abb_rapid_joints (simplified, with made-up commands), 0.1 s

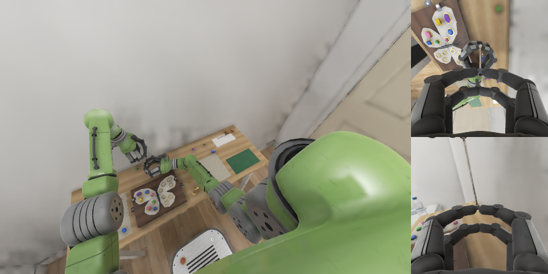R joints -6 8 17 46 121 -74 8, 587 72 112, 40 92 0, 91 -40 -14, 3, tips 18 -12 132, 18 7 131, -18 6 130, -18 -6 130. L joints -10 16 73 17 67 -137 -130, 576 42 226, -7 -25 -97, 96 -28 1, 8, tips 18 13 131, 18 -11 131, -18 -5 130, -18 6 129. Torso joints 779. Base. Camera 102 -39 802, 56 -32 -76, -50 -87 0
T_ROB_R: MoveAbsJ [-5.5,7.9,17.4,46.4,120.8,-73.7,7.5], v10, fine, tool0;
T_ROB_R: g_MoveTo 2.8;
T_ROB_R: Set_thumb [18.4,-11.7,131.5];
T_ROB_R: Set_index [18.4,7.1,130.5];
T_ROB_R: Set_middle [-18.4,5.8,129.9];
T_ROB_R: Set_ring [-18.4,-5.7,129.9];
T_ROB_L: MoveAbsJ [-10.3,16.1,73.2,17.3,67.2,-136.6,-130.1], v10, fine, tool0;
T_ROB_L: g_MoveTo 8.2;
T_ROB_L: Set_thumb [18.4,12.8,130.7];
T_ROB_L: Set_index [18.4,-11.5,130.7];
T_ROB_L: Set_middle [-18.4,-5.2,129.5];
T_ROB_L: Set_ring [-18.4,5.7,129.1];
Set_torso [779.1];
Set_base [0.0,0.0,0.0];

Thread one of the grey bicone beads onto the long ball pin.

T_ROB_R: g_MoveTo 0.0;
T_ROB_R: Set_thumb [18.4,-3.6,127.0];
T_ROB_R: Set_index [18.4,-6.6,120.8];
T_ROB_R: Set_middle [-18.4,-5.1,123.4];
T_ROB_R: Set_ring [-18.4,6.2,122.7];
T_ROB_L: MoveAbsJ [-13.6,13.5,73.6,21.3,59.4,-136.0,-129.1], v200, fine, tool0;
T_ROB_L: g_MoveTo 0.0;
T_ROB_L: Set_thumb [18.4,5.5,126.5];
T_ROB_L: Set_index [18.4,2.0,122.2];
T_ROB_L: Set_middle [-18.4,5.1,123.1];
T_ROB_L: Set_ring [-18.4,-4.3,123.1];
Set_base [0.1,-0.1,0.0];
